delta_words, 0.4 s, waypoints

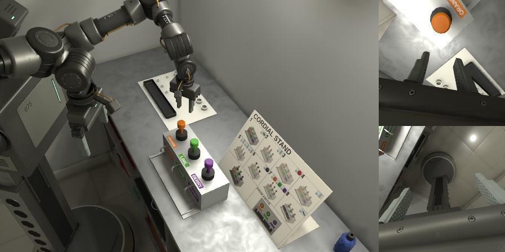R -248 661 607, 0 100 0, -21 0 -98, 110. L -16 926 999, 0 100 0, -86 0 50, 44. Base. Camera 1171, 0 72 69, 100 0 0

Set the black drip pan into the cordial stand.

R away 1 tipaway 0 L left 21 down 56 away 134 ccw 28 B500500500
